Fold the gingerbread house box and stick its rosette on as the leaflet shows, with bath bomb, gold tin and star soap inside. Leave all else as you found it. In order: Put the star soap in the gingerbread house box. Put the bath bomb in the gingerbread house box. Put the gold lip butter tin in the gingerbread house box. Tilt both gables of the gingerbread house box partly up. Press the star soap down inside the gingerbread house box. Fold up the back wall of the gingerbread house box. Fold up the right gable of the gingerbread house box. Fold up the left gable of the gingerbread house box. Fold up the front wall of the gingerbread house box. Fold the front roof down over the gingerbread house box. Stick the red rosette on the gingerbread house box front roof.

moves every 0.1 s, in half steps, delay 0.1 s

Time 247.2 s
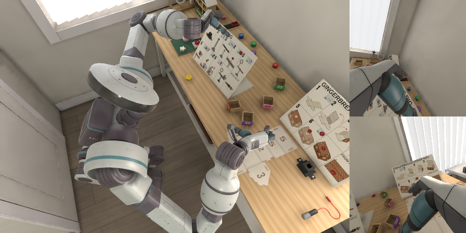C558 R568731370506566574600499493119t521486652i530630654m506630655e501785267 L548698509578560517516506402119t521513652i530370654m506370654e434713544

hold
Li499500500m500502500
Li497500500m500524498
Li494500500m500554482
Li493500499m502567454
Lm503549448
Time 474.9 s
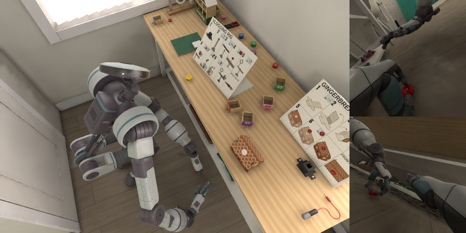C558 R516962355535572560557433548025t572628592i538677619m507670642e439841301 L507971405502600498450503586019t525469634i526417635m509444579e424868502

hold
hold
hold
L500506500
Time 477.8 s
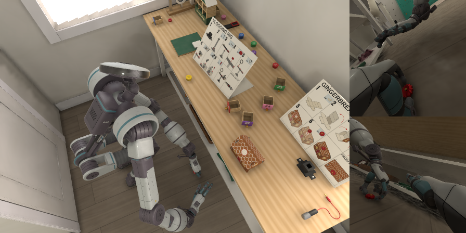C558 R516962355535572560557433548025t572628592i538677619m507670642e439841301 L505975403502600497450503586031t524477635i524407636m509446592e423869500

hold
L502500499
hold
hold
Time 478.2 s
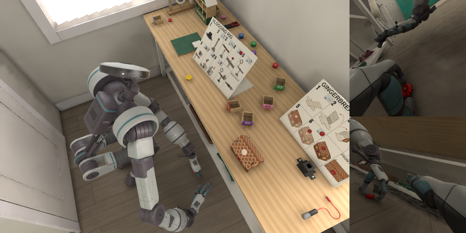C558 R516962355535572560557433548025t572628592i538677619m507670642e439841301 L504976404503600496450505586031t524477635i524407636m509446593e423869500

hold
L503500498t500496498i501504499
L507502496t500495498i501505499
hold
Li500504500
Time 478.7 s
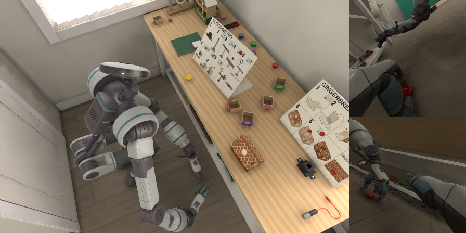C558 R516962355535572560557433548025t572628592i538677619m507670642e439841301 L505976403503600496450505586026t524475634i525410636m509446593e424869500

Lt499500500i500505500
Li500505500
Lt500501500i501505500
Li500505500
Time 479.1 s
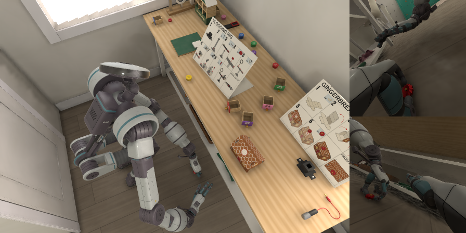C558 R516962355535572560557433548025t572628592i538677619m507670642e439841301 L505976403503600496450505586023t524474633i525415635m509446593e424869499

Li500502500
Lt500496499i500503498m500500499
Lt500492498i501506497m500500496
Lt501489497i502509496
L500500500m500500496
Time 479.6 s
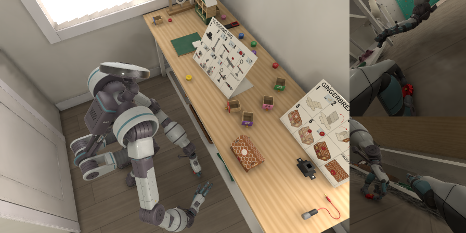C558 R516962355535572560557433548025t572628592i538677619m507670642e439841301 L505976403503600496450505586020t524472633i526418635m509446591e424869499

Lm500500496
Lm500500496
Lt500493497m500500496
hold
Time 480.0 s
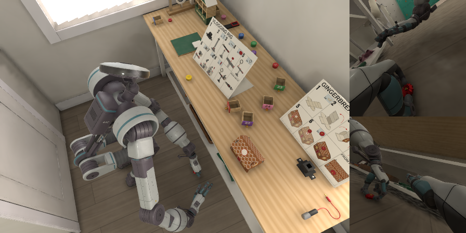C558 R516962355535572560557433548025t572628592i538677619m507670642e439841301 L505976403503600496450505586018t525470633i526417635m509446586e424869500

L501494497m500500496
L501488497
L496484498m500500496
L491486497
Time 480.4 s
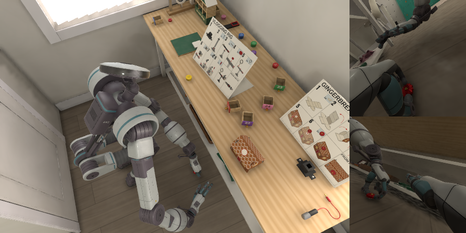C558 R516962355535572560557433548025t572628592i538677619m507670642e439841301 L505975403503600496450505586018t525470633i526417636m509446581e424869500

L483486492m500499498
L476486489
L472486490
L473490491498500501500e482504509
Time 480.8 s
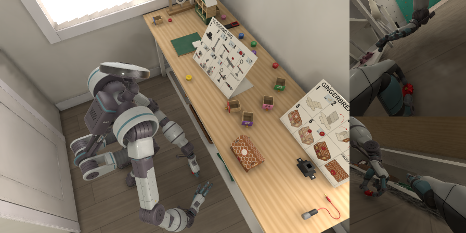C558 R516962355535572560557433548025t572628592i538677619m507670642e439841301 L501971401503600496450505586018t525469633i526417636m509445579e420870502

L484494494e493502507
Le499500503
hold
hold
hold
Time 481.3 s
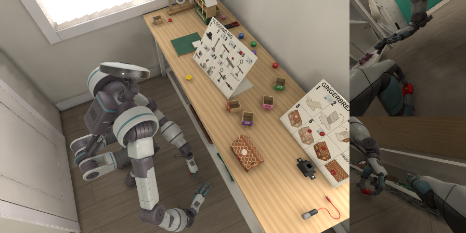C558 R516962355535572560557433548025t572628592i538677619m507670642e439841301 L498970400502600495450505586018t525469633i526417636m509445579e418871503

R500494500e498496501 L500492500e491496494
R500480500e494486502 L500480500e482488488
R501466502502500499500e489474502 L502466499502500499500e480474484
R501456502e487464499 L503456501e480466484
R501446502e486454493 L503446501e478462488
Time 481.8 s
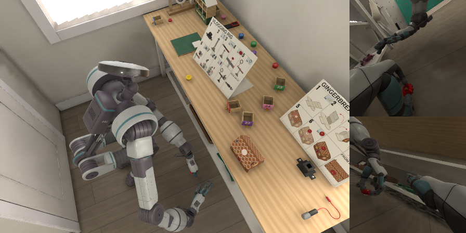C558 R516958355535572561557432547025t572628592i538677619m507670642e438838301 L499966400502600495450505586018t525469633i526417636m509445579e415868501

R503448501e488456493 L501448502e481458489
R502452499e491458497 L501452502e485456488
R500460500e492464503 L501460502e490454488
R500460500e492464503 L499460498e491454487
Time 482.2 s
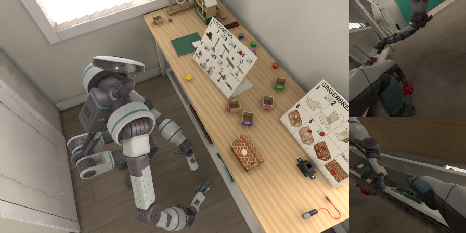C558 R516948355535571561556432547025t572628592i538677619m507670642e436829300 L499956401503600496450505586018t525469633i526417636m509445579e411860499

R501458502e494462502 L500458500e491454487
R500458500e494460502 L500458500e491452487
R500460500e495462503 L500460500e490452485
R500458500e494462502 L500458500e490452485
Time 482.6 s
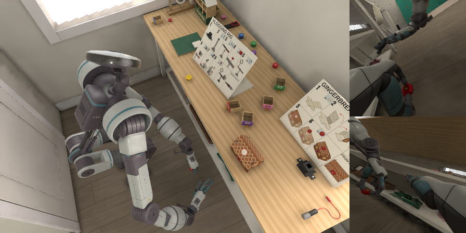C558 R516938355535571561556432547025t572628592i538677619m507670642e434821300 L499946401503600496450505586018t525469633i526417636m509445579e410850496

R500458500e494460502 L500460500e488454486
R499462498e494462502 L499462498e490454485
R497464499e492464503 L497464499e487456484
R497464499e493466504 L497464499e487458480
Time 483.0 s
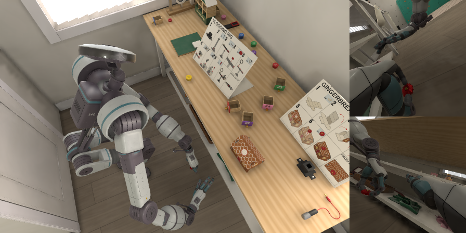C558 R516931355535571561556432547025t572628592i538677619m507670642e433813300 L499939401503600496450505586018t525469633i526417636m509445579e408840492

R496472498e495472510 L496472498e488458474
R498486497e497484509 L498486497e489474476
R499498498498500501500 L496498498e490492485
Le492504495
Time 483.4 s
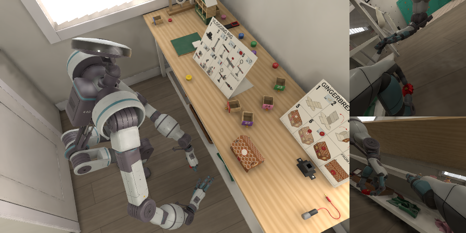C558 R516924355535571561557432547025t572628592i538677619m507670642e432807302 L499932400503600496450505586018t525469633i526417636m509445579e405832488

hold
R500498500
hold
Rt504498501i499498502
Rt522477514i497488513m499494503
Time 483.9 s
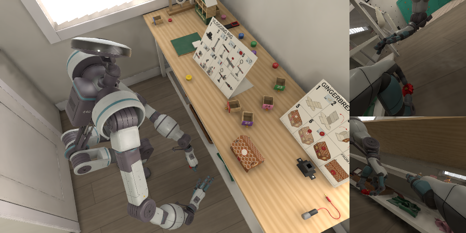C558 R515924355535572560557433548025t572628592i538677619m507670642e432807302 L498932400503600496450505586018t525469633i526417636m509445579e404833487

Rt525442537i495473524m499482508
Rt498407554i494463528m499469511
Rt446389548i495465521m500473509
Rt431413526m500479504
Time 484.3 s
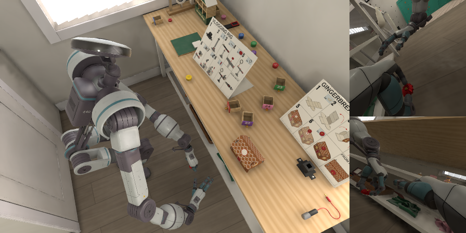C558 R515924355535572560557433548055t597576627i533653642m506652650e432807302 L498932400503600496450505586018t525469633i526417636m509445579e404833487

Rt448454506
Rt478477496
Rt492490497i500503499
Rt492494498 B499499500
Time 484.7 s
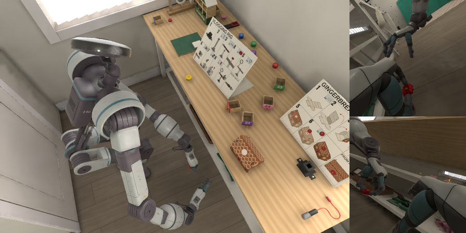C558 R515924355535572560557433548116t529492654i530626655m506631654e432807302 L498932400503600496450505586018t525469633i526417636m509445579e404833487

B498496499
Rt496500500 B496492498
B494487496
B491482495
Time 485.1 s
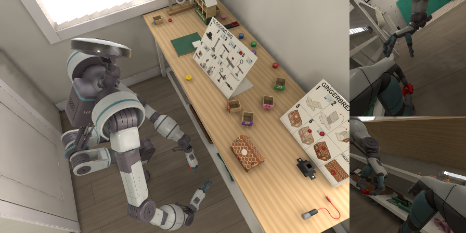C558 R515924353535572560557433548119t522486652i530628654m506631654e432807300 L498932398503600496450505586018t525469633i526417636m509445579e405833485

B489478494
B487475493
B486472492
B484469491
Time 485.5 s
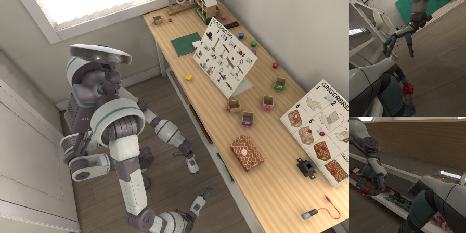C558 R515924340536572560558433546119t522486652i530628654m506631654e431807289 L499932386503600496451505587018t525469633i526417636m509445579e407833475

B483467491
B482465490
B481463490
B480462489
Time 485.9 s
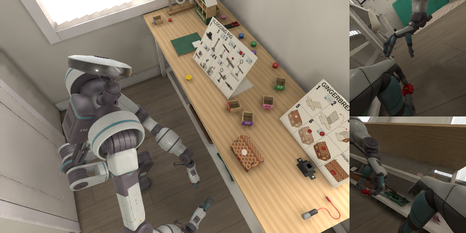C558 R515924324537572559559433545119t522486652i530628654m506631654e429807272 L500932370503600496453505588018t525469633i526417636m509445579e410833459

B480461489
B480461489
B480461490
B480462490
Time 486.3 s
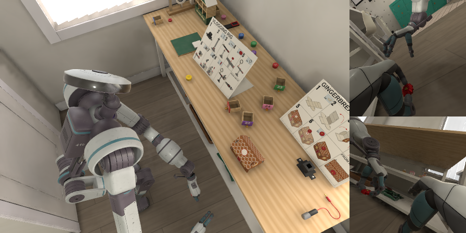C558 R513924298539572557560433543119t522486652i530628654m506631654e426807252 L500932345502600496457505590018t525469633i526417636m509445579e413833439

B481464490
L500500500498500501500 B483466490
B484469491
R500500500 B485471492
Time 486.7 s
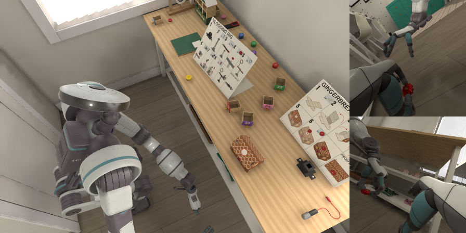C558 R511924277541572556562433541119t522486652i530628654m506631654e422807233 L499932324502600495459505591018t525469633i526417636m509445579e415832420

B487475493
B489478494
B491482495
L501500502t499494497m500499500 B493486496
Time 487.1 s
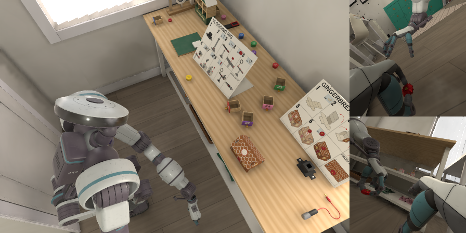C558 R509924261542572555562433540119t522486652i530628654m506631654e420807220 L498932309502600495461505592018t525469633i526417636m509445579e417832407

B495490497
hold
hold
hold
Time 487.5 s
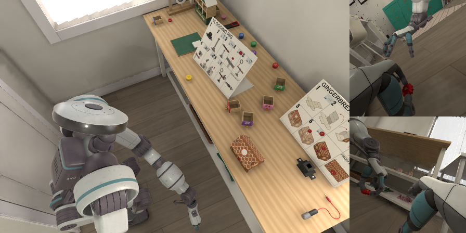C558 R509924255543572555563433539119t522486652i530628654m506631654e418807214 L498932303502600495462505592019t524469633i526417636m509444579e417832402

hold
hold
hold
R497476499502494499500t500503501i500498500m500495500 L498476501501498504500
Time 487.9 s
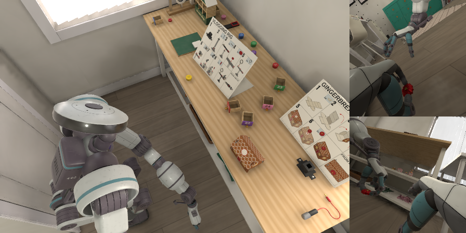C558 R509924255543572555563433539119t522486652i530628654m506631654e418807215 L498932303502600495462505592019t524469633i526417636m509444579e417832402

R496446501505486497500m500498501 L498448501499496510500
R498416501507482496500t500514503i500492502m500494501 L501418504499494513500
R500400507508480497500t500502500i500503499m500498500 L505404508500492514500
R504390509508480497500t500507501i500502499m500496500 L510396512499492513500
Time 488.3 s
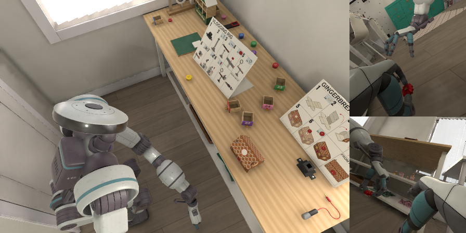C558 R508914256539570560558431542112t522491653i530620656m506627655e419800208 L498923303496600494459504591019t524469633i526417636m509444579e416833406

R509390513508480497500t500495499i500508498m500500499 L514396515498492511500
R513390516509482499500 L518396517498492508500e512490533
R516390518509484499500m500501500 L519396518499490506500e512490533
R519390521509484499500 L520398520498490504500
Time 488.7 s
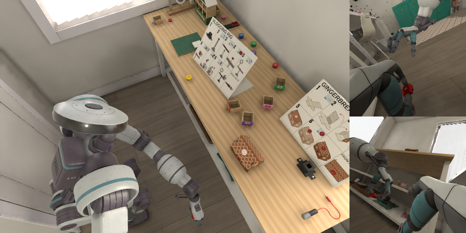C558 R509891258532567568552428547111t522492653i530623656m506625654e422783195 L500901306489599493454501589019t524469633i526417636m509444579e417831412

R520392523506486498500 L522400519497490502500
R523394524506488498500 L524400522496490501500
R524394525507488500500 L523400521497490499500
R527394527507488500500 L524402522497490499500
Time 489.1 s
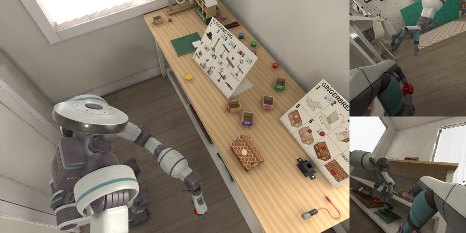C558 R513871263526564572547426548114t522491653i530625655m506625654e429765187 L504882310489599490448503585019t524469633i526417636m509444579e418830418

R529394529506488501500 L524402522498490497500
R530396531506490501500 L525404524498490497500
R532398531506492501500 L524404522498488497500
R534398533506492501500 L525404524497488495500
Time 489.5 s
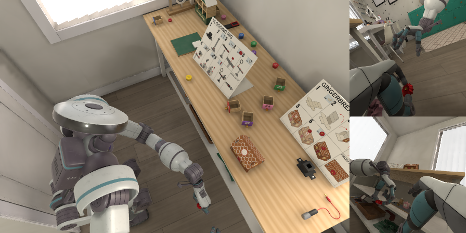C558 R519846270518562577543425550114t522491653i530625655m506625654e437749183 L509858315492599487441506580019t524469633i526417636m509444579e421828422

R535398535506492501500 L525404524498488494500
R537400538504492502500 L525404524498488494500e529482515
R537402538504492502500 L524404522497488492500
R538402540504492502500 L525406524499488491500
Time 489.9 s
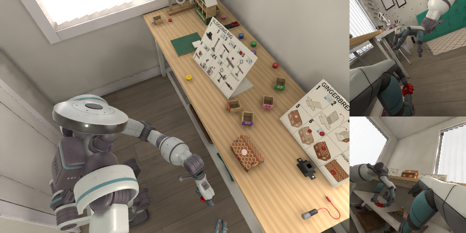C558 R526824277513560579542424550114t522491653i530625655m506625654e440738181 L515838320498599485434510575019t524469633i526417636m509444579e425825424

R539404541504494502500 L524408522499488491500
R542404542504494502500 L524408522499488491500
R543406544504494502500 L525410524500486488500
R545408547502494503500 L523410524500486488500
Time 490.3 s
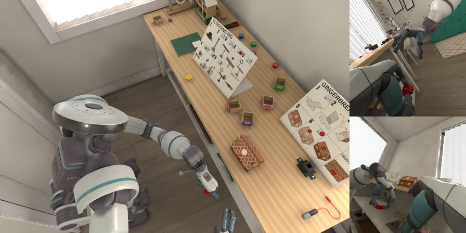C558 R534804286507559581541424551114t522491653i530625655m506625654e442734181 L520818325506598484428515568019t524469633i526417636m509444579e431821426

R546410549502496503500e535484506 L523410524500486488500
R547412550502496503500e544482509 L521412522500484488500
R548414552502496503500 L521414522501484487500e544464519
R552416554501496504500 L521416522501484487500e552450535
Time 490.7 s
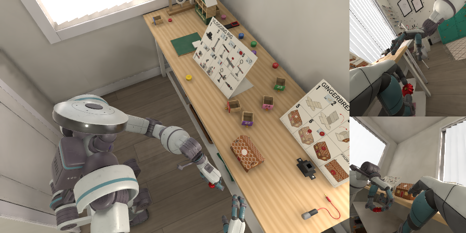C558 R544784296502558582541425552114t522491653i530625655m506625654e450730182 L525799330516597484423522560019t524469633i526417636m509444579e438818426

R553418556501498504500 L523416524500484486500e546456527
R554420558499498506500 L519418521500484486500e537468505
R555422559499498506500 L518420520502482484500e534474494
R558426563498498504500 L518422520502480484500e538464504
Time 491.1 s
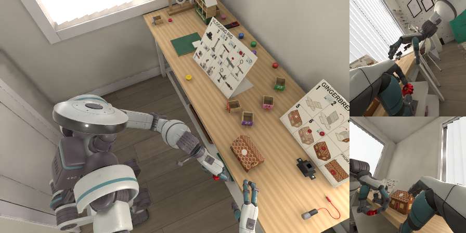C558 R555767308498558581542427554114t522491653i530625655m506625654e462727186 L530781335527595487419530551019t524469633i526417636m509444579e447809430

R560430566498498504500 L519426521502480484500e545448528
R561434568497498507500 L519428521502480482500e542448525
R565440570495500508500 L518432520504480481500e535462506
R566444572495500508500 L516436518504478481500e529472493
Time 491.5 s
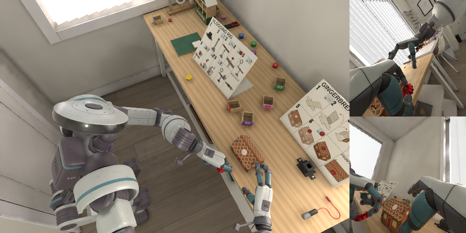C558 R567752322493560580544430556114t522491653i530625655m506625654e477722193 L534765340540591493417539539019t524469633i526417636m509444579e456800433

R568450575495500508500 L516440518504478481500e527474490
R570460578494502509500 L516448518504476481500e524478489
R574468581492502510500 L516454518505474478500e522480490
R577480581488502510500 L519464518506472477500
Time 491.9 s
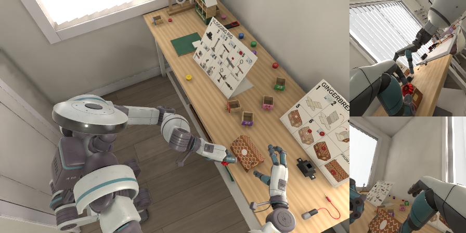C558 R579742335489562578547434559114t522491653i530625655m506625654e495715205 L538753343551586502417549528019t524469633i526417636m509444579e461794432

R578494583486504512500 L521474517506472477500
R576510580484504513500 L526490519506472477500
R570526574483504514500e566464591 L529506519506472477500
R556536557483506511500 L531518518506474480500
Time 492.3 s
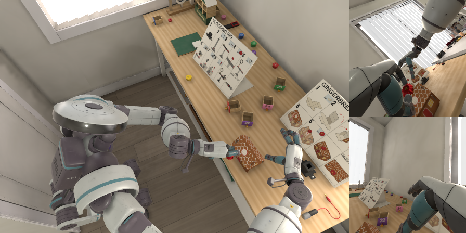C558 R597739355483567572554446564114t522491653i530625655m506625654e512705224 L544746349564575518423563513019t524469633i526417636m509444579e464792429

R540536539487506509500 L528522513506480484500
R520522516491504504500 L516514506
R507508503
hold
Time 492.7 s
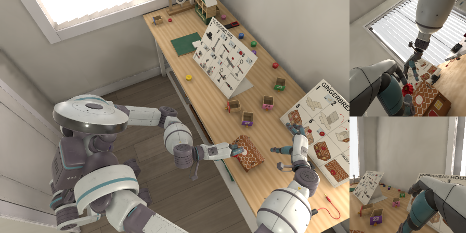C558 R605745364479573565559456568114t522491653i530625655m506625654e520700237 L549749352568567530429570504019t524469633i526417636m509444579e463794429

hold
R500502500 L500502500
hold
R501502502 L501502502
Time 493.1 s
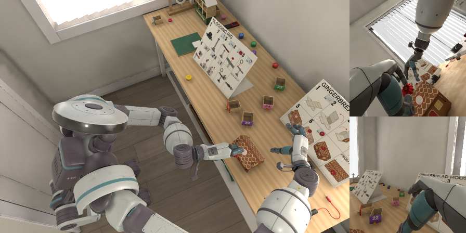C558 R605746363480573565559456568114t522491653i530625655m506625654e520700237 L549749352568567530429570505019t524469633i526417636m509444579e463794429

R501502502 Le502496506
hold
hold
hold
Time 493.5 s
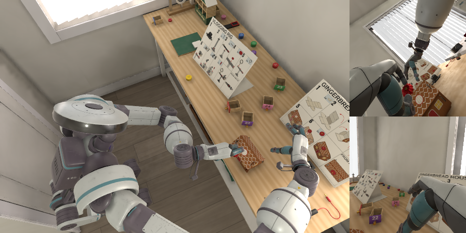C558 R606746364480573565559456568114t522491653i530625655m506625654e520700237 L549749352568567530429570505019t524469633i526417636m509444579e463793430

R493516504 L509510503
R489534509 L517520508500498500500
R488546510501500502500 L522526512
R488542510 L523524509
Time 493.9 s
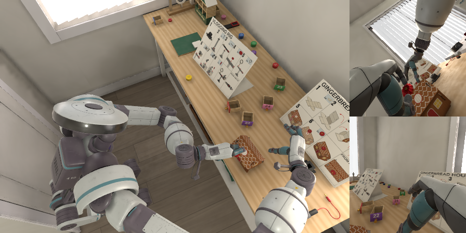C558 R604751365480573565559456568114t522491653i530625655m506625654e520702237 L551752354568567531429570504019t524469633i526417636m509444579e462794430

R487538509 L520522509499500498500
R487534509 L517520508e493502512
R488532508 L515518509
R489530505 L514516507
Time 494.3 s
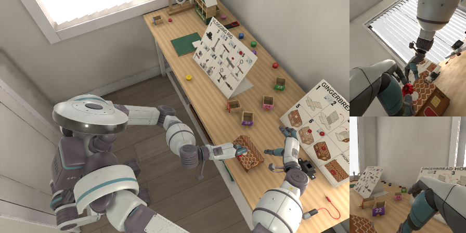C558 R602758367480573565560456567114t522491653i530625655m506625654e521706237 L555756355568566530429571504019t524469633i526417636m509444579e461795432

R491526504 L513514506
R489524502 L510510505
R489522502 L510510505
R491520501e499518496 L509512503
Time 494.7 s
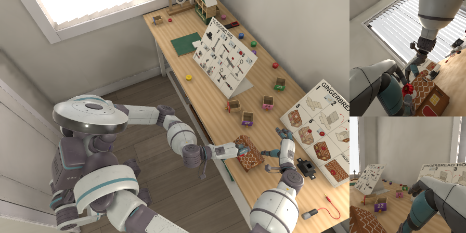C558 R599764368480573565559456567114t522491653i530625655m506625654e521708236 L558759357568566530430571504019t524469633i526417636m509444579e460796433

R493514500 L507508503
hold
hold
hold
